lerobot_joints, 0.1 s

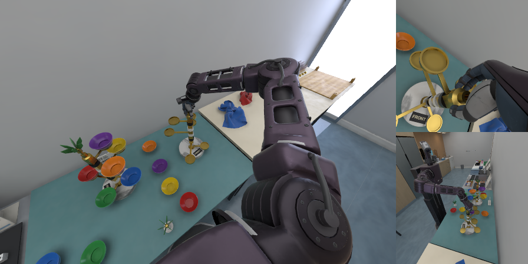R joints 105 56 -123 90 82 -52 45, 546 -301 307, -22 3 -97, 97 -10 -23, 25, tips 11 20 104, 20 57 105, 5 58 105, -8 35 48, -18 34 43. Torso joints 781. Base. Head -36 49. Camera 115 -49 759, 53 -38 -76, -58 -81 0
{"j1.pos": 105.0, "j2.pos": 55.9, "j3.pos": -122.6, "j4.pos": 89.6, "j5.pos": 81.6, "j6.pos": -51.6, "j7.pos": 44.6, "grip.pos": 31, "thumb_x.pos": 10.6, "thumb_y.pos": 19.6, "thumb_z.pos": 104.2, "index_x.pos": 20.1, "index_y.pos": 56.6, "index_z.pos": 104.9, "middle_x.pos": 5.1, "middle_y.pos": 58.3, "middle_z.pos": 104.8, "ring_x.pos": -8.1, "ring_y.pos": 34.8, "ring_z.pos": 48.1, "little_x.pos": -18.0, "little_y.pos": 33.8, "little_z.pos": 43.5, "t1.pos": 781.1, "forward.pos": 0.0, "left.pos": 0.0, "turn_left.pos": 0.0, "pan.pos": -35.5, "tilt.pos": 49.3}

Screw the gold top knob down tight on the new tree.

{"j1.pos": 104.5, "j2.pos": 52.7, "j3.pos": -122.1, "j4.pos": 91.1, "j5.pos": 73.3, "j6.pos": -63.0, "j7.pos": 79.7, "grip.pos": 13, "thumb_x.pos": 14.3, "thumb_y.pos": 31.4, "thumb_z.pos": 101.1, "index_x.pos": 19.5, "index_y.pos": 52.3, "index_z.pos": 104.4, "middle_x.pos": 5.4, "middle_y.pos": 52.1, "middle_z.pos": 103.3, "ring_x.pos": -8.1, "ring_y.pos": 35.2, "ring_z.pos": 47.6, "little_x.pos": -17.8, "little_y.pos": 34.2, "little_z.pos": 43.4, "t1.pos": 781.1, "forward.pos": 0.0, "left.pos": 0.0, "turn_left.pos": 0.0, "pan.pos": -35.4, "tilt.pos": 49.3}
